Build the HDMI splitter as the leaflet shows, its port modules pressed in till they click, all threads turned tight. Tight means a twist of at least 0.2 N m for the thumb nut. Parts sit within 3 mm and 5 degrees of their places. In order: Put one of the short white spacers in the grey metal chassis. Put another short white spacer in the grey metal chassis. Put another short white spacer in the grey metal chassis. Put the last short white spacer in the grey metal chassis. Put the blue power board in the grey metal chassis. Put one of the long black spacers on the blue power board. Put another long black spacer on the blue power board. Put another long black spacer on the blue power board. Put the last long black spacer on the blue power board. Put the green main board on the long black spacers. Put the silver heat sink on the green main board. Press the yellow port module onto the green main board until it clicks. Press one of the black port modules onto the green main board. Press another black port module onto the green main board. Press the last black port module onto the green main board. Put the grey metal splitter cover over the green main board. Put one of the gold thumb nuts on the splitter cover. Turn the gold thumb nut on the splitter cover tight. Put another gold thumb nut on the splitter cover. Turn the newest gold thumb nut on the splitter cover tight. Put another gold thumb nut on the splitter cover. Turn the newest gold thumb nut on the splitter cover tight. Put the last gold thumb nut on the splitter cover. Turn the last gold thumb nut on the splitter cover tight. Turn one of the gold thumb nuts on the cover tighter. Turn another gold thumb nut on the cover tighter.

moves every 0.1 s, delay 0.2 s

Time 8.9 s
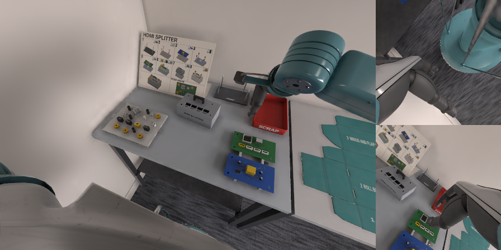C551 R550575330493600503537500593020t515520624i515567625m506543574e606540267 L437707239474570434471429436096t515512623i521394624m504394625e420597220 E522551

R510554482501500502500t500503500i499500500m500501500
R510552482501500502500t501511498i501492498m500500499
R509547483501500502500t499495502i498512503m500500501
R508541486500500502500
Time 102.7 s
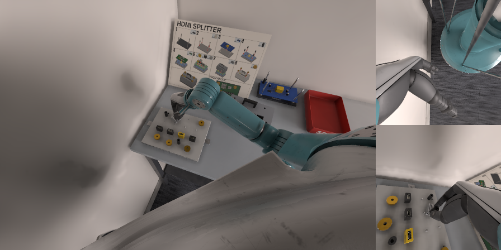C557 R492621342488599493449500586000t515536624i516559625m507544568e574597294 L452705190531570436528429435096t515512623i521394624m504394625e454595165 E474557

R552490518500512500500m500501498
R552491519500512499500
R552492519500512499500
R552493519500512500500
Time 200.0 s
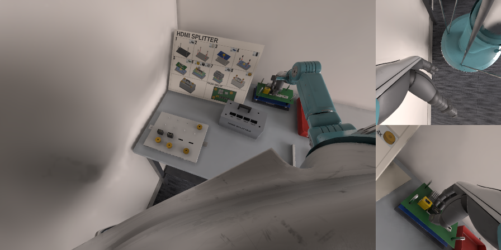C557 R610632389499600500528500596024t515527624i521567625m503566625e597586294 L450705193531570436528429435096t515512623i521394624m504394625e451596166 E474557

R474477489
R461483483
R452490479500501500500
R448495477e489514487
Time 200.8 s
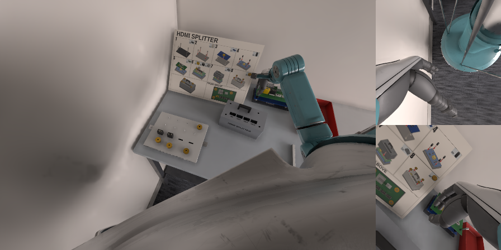C557 R581621376500600501529499596023t515527624i521566625m504566625e593593286 L450705193531570436528429435096t515512623i521394624m504394625e451596166 E474557

R447501477
R448501477
R448502478
R448503478499501500500
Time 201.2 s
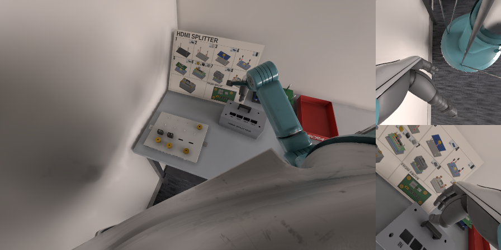C557 R559621367500600500531500595023t515527624i521566625m504566625e584599283 L450705193531570436528429435096t515512623i521394624m504394625e451596166 E474557

R447503477
R447504477e471507497
R448505477e471506497
R448506478500501500500e473504500
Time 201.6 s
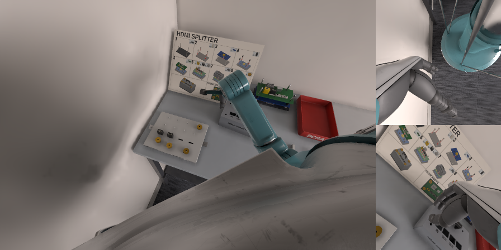C557 R537622357500600500531500595023t515527624i521566625m504566625e572603281 L450705193531570436528429435096t515512623i521394624m504394625e451596166 E474557

R448506478e475501504
R448507478e472501501
R448509477e467501496
R448510477e464500493
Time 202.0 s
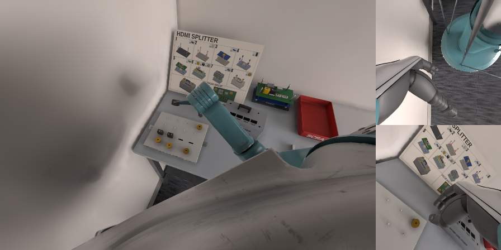C557 R515624348501600500532500595023t515527624i521566625m504566625e560605281 L450705193531570436528429435096t515512623i521394624m504394625e451596166 E474557

R449511478499501500500e464499492
R454511480e469497495
R460511482e479496503
R471509487500500501500e488495509
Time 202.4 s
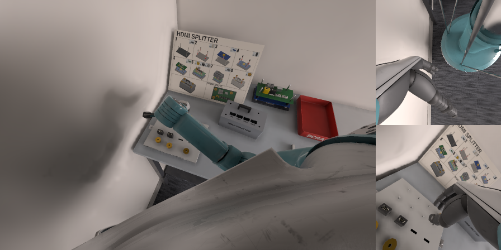C557 R493628338501600500533500594023t515527624i521566625m504566625e546605279 L450705193531570436528429435096t515512623i521394624m504394625e451596166 E474557

R482507492e495496510
R491503497e498497507
R497501499
hold
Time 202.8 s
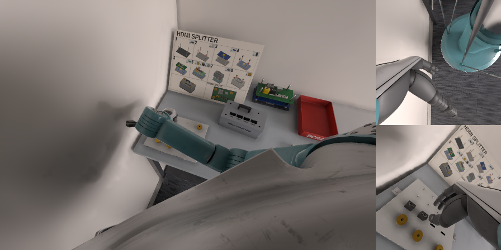C557 R482632333500600500533500594023t515527624i521566625m504566625e539603281 L450705193531570436528429435096t515512623i521394624m504394625e451596166 E474557

R501500500500500500500
R501501500
R501509500
R500517501
R500524501
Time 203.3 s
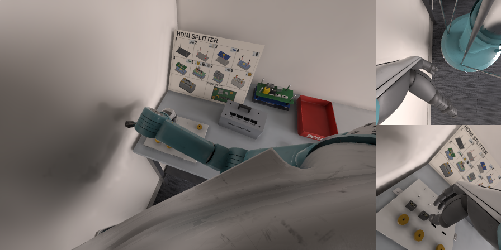C557 R482632333500600500534500594023t515527624i521566625m504566625e539603282 L450705193531570436528429435096t515512623i521394624m504394625e451596166 E474557

R500526501
R501523500
R501517500
R500510500
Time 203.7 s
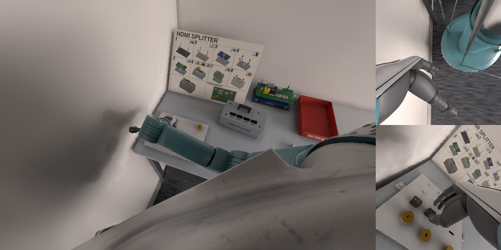C557 R482641333500600500533500594023t515527624i521566625m504566625e540603280 L450705193531570436528429435096t515512623i521394624m504394625e451596166 E474557

hold
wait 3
Rt500501500i500498500m500498500
Rt500504500i500495500m500495500
Rm500495500
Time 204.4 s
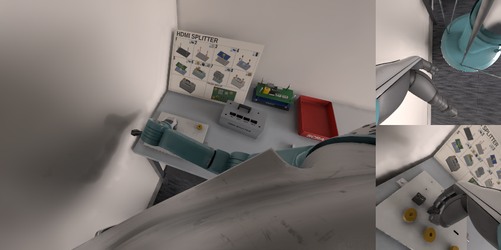C557 R482646333500600500533500594023t515527624i521566625m504566625e540604279 L450705193531570436528429435096t515512623i521394624m504394625e451596166 E474557

Ri500495500m500495500
Rt500503500i500495500m500495500
Rt500503500i500495500m500495500
Rt500501500i500499500m500499500
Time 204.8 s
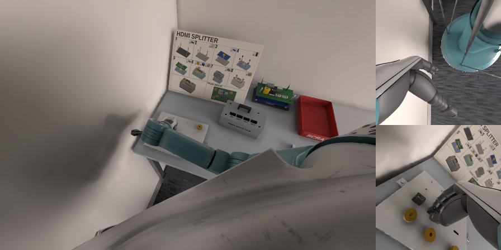C557 R482646333500600500533500594015t515531624i521561625m504561625e540604279 L450705193531570436528429435096t515512623i521394624m504394625e451596166 E474557

Rt501506498i500496498m500498498
Rt501512497i500493497m500497498
Rt502514496i500492497m500496498
R500499500t501514496i500491497m501495498
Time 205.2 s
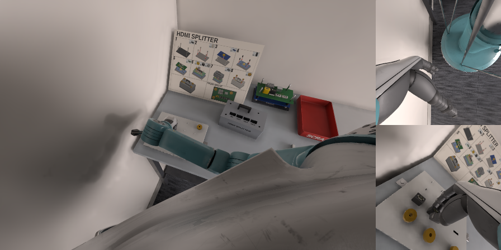C557 R482645333500600500533500594013t515531624i521559626m504559626e540604279 L450705193531570436528429435096t515512623i521394624m504394625e451596166 E474557

R500491500m501494498
R501481500i499491497
R507470503e505499508
R516462507e510498512
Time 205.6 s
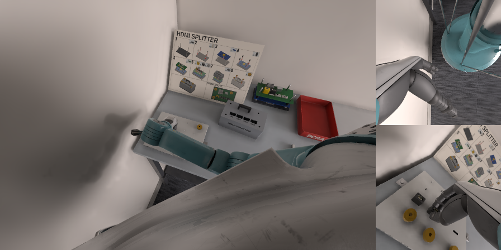C557 R482644333500600500533500594011t515532624i522558625m504559625e540604279 L450705193531570436528429435096t515512623i521394624m504394625e451596166 E474557

R527462511e517499513
R537467514
R543474517
R546479518
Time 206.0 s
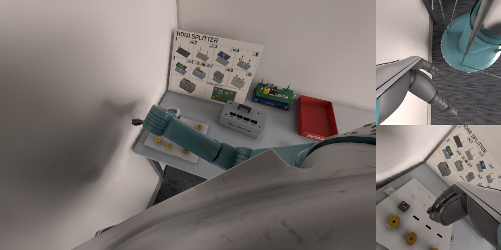C557 R487632335500600500533500594011t515532624i521558625m505558625e544603284 L450705193531570436528429435096t515512623i521394624m504394625e451596166 E474557

R548483519
R549486519e537496508
R550488520
R550490519
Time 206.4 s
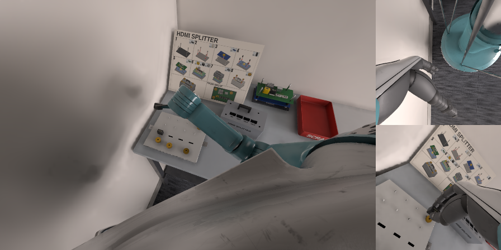C557 R507620343500600500533500594011t515532624i521558625m505558625e557603287 L450705193531570436528429435096t515512623i521394624m504394625e451596166 E474557

R550492520
R550493520
R550494520
R550496519e535487498
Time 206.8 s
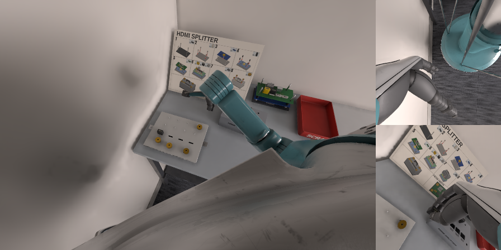C557 R528616351500600500533501594011t515532624i521558625m505558625e573600289 L450705193531570436528429435096t515512623i521394624m504394625e451596166 E474557

R550497519
R551498520
R551499520
R551499520
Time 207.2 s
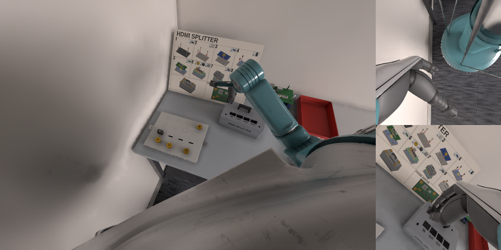C557 R550614360500600499533501594011t515532624i521558625m505558625e587595288 L450705193531570436528429435096t515512623i521394624m504394625e451596166 E474557

R550500520
R550502520
R550503519
R551504519
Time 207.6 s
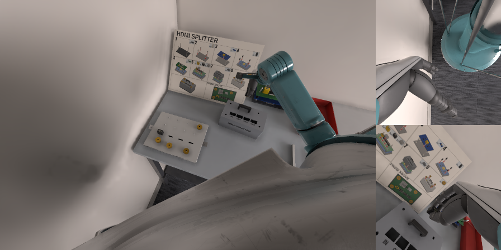C557 R571614368500600499533501594011t515532624i521558625m505558625e597590286 L450705193531570436528429435096t515512623i521394624m504394625e451596166 E474557

R551506520501501499500
R550508520
R549510519
R547512519
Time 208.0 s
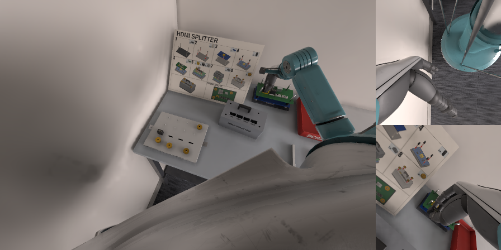C557 R593615377500600500534500594011t515532624i521558625m505558625e603585286 L450705193531570436528429435096t515512623i521394624m504394625e451596166 E474557

R541517516
R532520512
R520519508
R510515504500500499500
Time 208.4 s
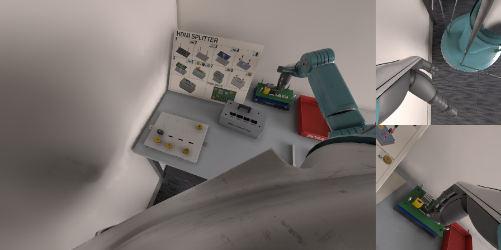C557 R612621384500600500534500594011t515532624i521558625m505558625e606581289 L450705193531570436528429435096t515512623i521394624m504394625e451596166 E474557

R503509501
hold
hold
hold
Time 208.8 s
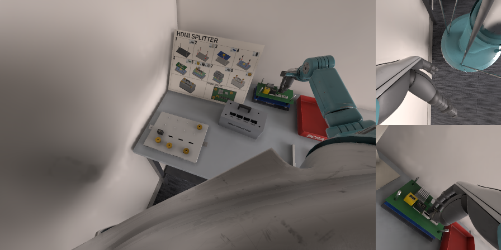C557 R618627387501600500534500594011t515532624i521558625m505558625e605581291 L450705193531570436528429435096t515512623i521394624m504394625e451596166 E474557

R499505501499499500500
R500510501499498500500t502514496
R500510501
R500506501
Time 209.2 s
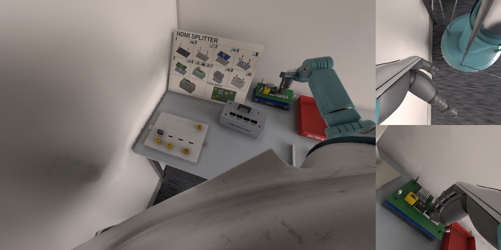C557 R618629387501600499533501594011t515532624i521558625m505558625e605581292 L450705193531570436528429435096t515512623i521394624m504394625e451596166 E474557

R500505500
R500505500499500500500
hold
R500504500
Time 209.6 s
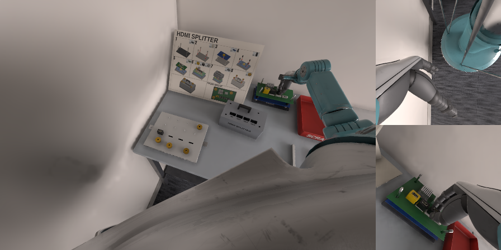C557 R618631387501600499532501595011t515532624i521558625m505558625e604581292 L450705193531570436528429435096t515512623i521394624m504394625e451596167 E474557

hold
hold
R500507499t503526489i499484493m500491495
R500509498t506541477i498474486m500485492
R499511498t507547470i498469482m501482490
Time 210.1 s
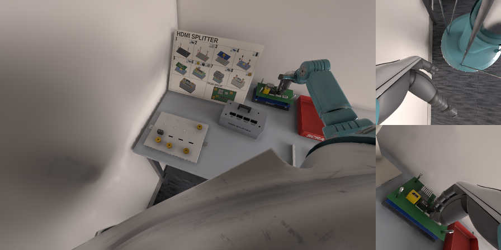C557 R618631387501600498532501595011t515532624i521558625m505558625e604581293 L450705193531570436528429435096t515512623i521394624m504394625e451596167 E474557

R499513498t507547470i498468482
R500515497m503483491
R500518497
R499520497t507546471i498467481
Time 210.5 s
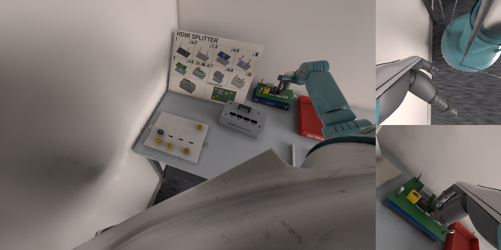C557 R618632388501600499532500595008t516534623i521558625m500557624e604581293 L450706193531570436528429435096t515512623i521394624m504394625e451596167 E474557

R498523497
R499524496
R499523496
hold
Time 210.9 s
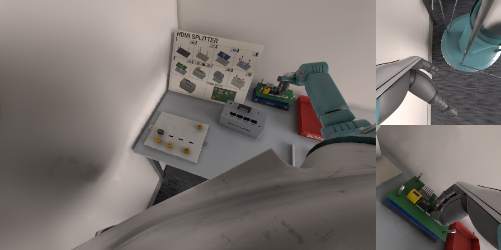C557 R618633388501600500532500595008t516534623i521558625m503558625e603582293 L451706193531570436528429435096t515512623i521394624m504394625e451596167 E474557

hold
R499517497
R499511498
R499506499
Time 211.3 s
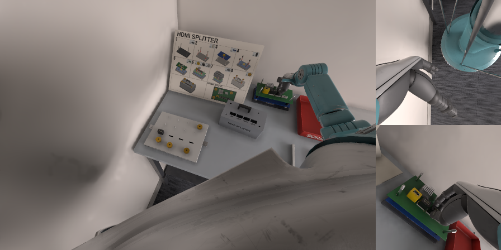C557 R618633388502600501532499595008t516534623i521558625m503558625e603582294 L451706193531570436528429435096t515512623i521394624m504394625e451596168 E474557

R499501499
R499500499
hold
hold
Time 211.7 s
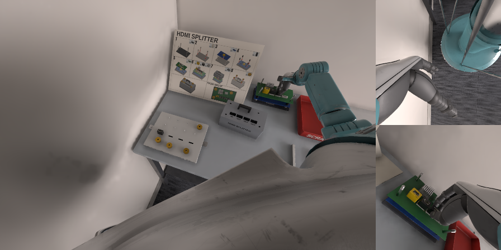C557 R618633387501600499532501595009t516534623i521558625m503558625e603582293 L450705193531570436528429435096t515512623i521394624m504394625e451596167 E474557

Rt503526489i499482492m501490495
Rt500499500i500499500m500499500
Ri500501500m500501500
Rt500499500i499502500m500502500
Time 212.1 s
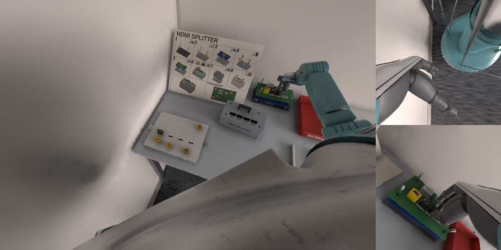C557 R618633387501600498532501595009t516534623i521558625m504558625e603582292 L450705193531570436528429435096t515512623i521394624m504394625e451596166 E474557

Rt500499499
Rt500498500i500502500m500502500
Rt500495500i500506500m500506500
Rt500496501i500507500
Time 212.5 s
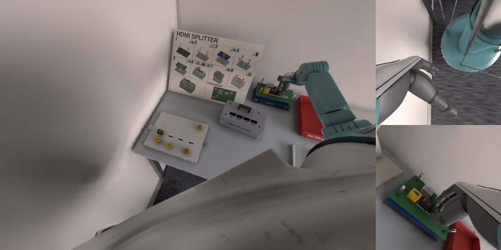C557 R618633387501600498532502595014t516531624i521561625m503561626e603582292 L450705193531570436528429435096t515512623i521394624m504394625e451596166 E474557

Rt500498501i500503500m501504500
Rm501501500
R501495500
R501485500
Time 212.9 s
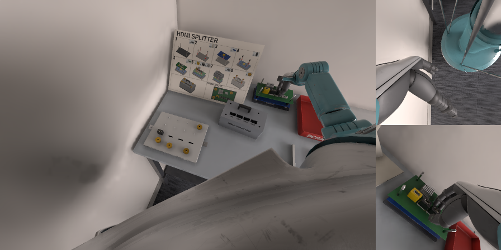C557 R617633387501600498532502595024t515527624i521567625m504566626e603582292 L450705193531570436528429435096t515512623i521394624m504394625e451596166 E474557

R494478498
R481476494e507497493
R468480490
R457487486
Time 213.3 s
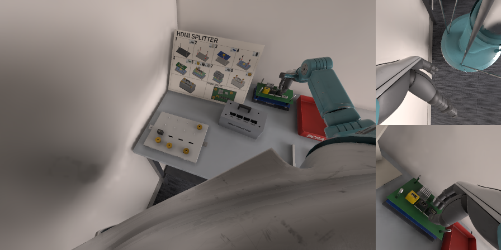C557 R617628386501600498532502595023t515528624i521566625m504566626e605581292 L450705193531570436528429435096t515512623i521394624m504394625e451596166 E474557

R450493483
R448495483
R448498482500500501500
R448499483
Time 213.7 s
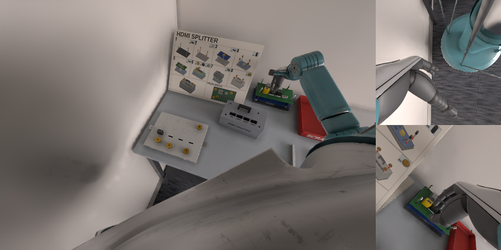C557 R600622381501600498533501595023t515528624i521566625m504566626e604584287 L450705193531570436528429435096t515512623i521394624m504394625e451596166 E474557

R448499483
R448499483
R448500483
R448501483
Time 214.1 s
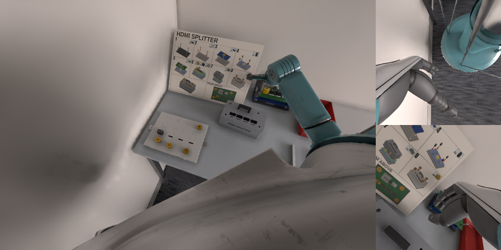C557 R578621374501600499533501595023t515528624i521566625m504566626e598590286 L450705193531570436528429435096t515512623i521394624m504394625e451596166 E474557

R448501483500500500500
R448502483
R448502483e473511505
R449503483
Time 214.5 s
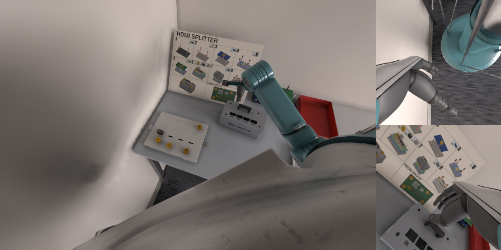C557 R556621366501600499533501594023t515528624i521566625m504566626e588596286 L450705193531570436528429435096t515512623i521394624m504394625e451596166 E474557

R449504482
R448504482
R448504483500500501500
R448504483
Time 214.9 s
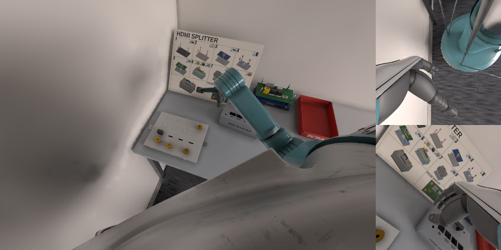C557 R534622359501600499533501594023t515528624i521566625m504566626e575600288 L450705193531570436528429435096t515512623i521394624m504394625e451596166 E474557

R448505483
R449506483500500500500e464501500
R449507483e465499499
R449508483e463498497
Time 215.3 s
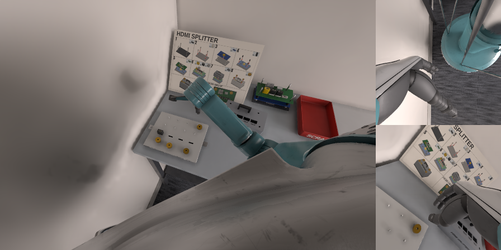C557 R515623352500600499533501594023t515528624i521566625m504566626e559602288 L450705193531570436528429435096t515512623i521394624m504394625e451596166 E474557

R449509482e462497495
R449510482e463495495
R452510484e470492503
R459510486e477489510
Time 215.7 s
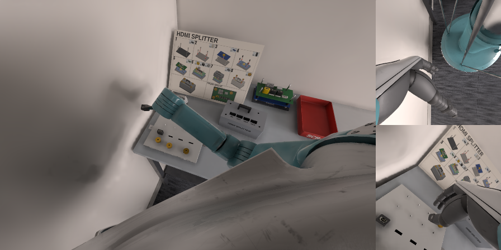C557 R491627344500600499533501594023t515528624i521566625m504566626e543602287 L450705193531570436528429435096t515512623i521394624m504394625e451596166 E474557

R469509490e484489512
R478506493500500501500e490491511
R488504496e495495508
hold
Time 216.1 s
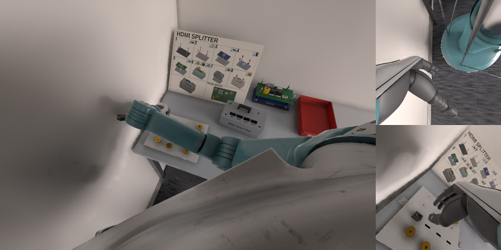C557 R473631338501600500533500594023t515528624i521566625m504566626e532598289 L450705193531570436528429435096t515512623i521394624m504394625e451596166 E474557

hold
R500500500
hold
R500505500
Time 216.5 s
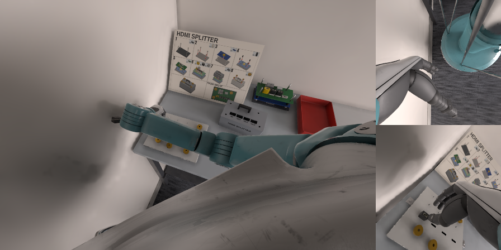C557 R470632337500600500533500594023t515528624i521566625m504566626e531596292 L450705193531570436528429435096t515512623i521394624m504394625e451596166 E474557

R500513500e504499505
R500521500e505499506
R500526501e503500501
R500525500
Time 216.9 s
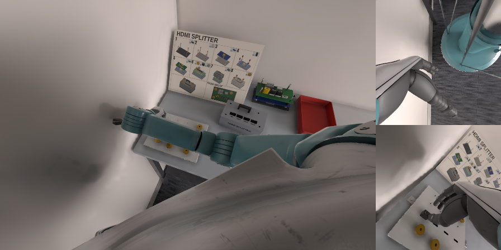C557 R470635337500600500533500594023t515528624i521566625m504566626e531596292 L450705193531570436528429435096t515512623i521394624m504394625e451596166 E474557

R500520500
R500512500
R500505500
hold
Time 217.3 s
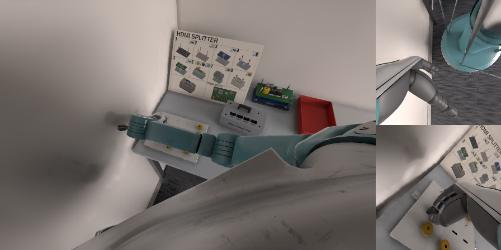C557 R470644337500600500533500594023t515528624i521566625m504566626e532597292 L450705193531570436528429435096t515512623i521394624m504394625e451596166 E474557

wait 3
Rt500505500i500495500m500494500
hold
Rt500505500i500495500m500494500
Rt500505500i500494500m500494500
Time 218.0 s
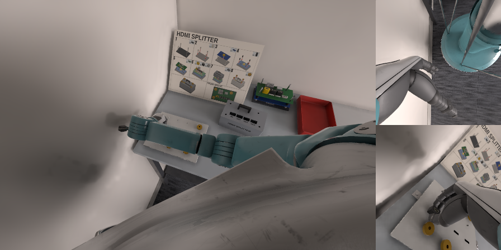C557 R470646337500600500533501594022t516528624i521565626m504565626e532597291 L450705193531570436528429435096t515512623i521394624m504394625e451596166 E474557

Rt499500500i500494500m500497500
Rt500504499i500497499m500498499
Rt501510497i499495498m500497498
Rt501516494i499493496m500496497
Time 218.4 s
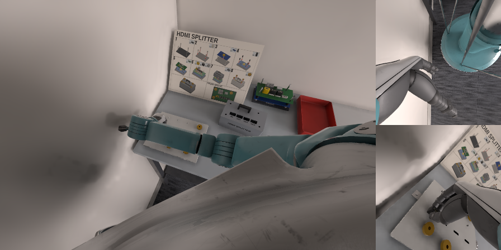C557 R470645337500600500533500594013t516532625i521560626m504560626e532597291 L450705193531570436528429435096t515512623i521394624m504394625e451596166 E474557

R500495499
R500485500t501515496i500490497m500494498
R505474502t501514496
R514464505
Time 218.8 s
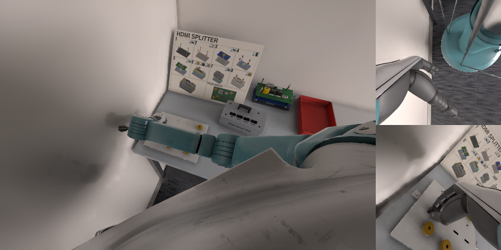C557 R470645337500600500533501594011t515534624i521560625m504560625e532597291 L450705193531570436528429435096t515512623i521394624m504394625e451596166 E474557

R526462508
R537466511e530501514
R545473513e537501514
R548478514e540500511
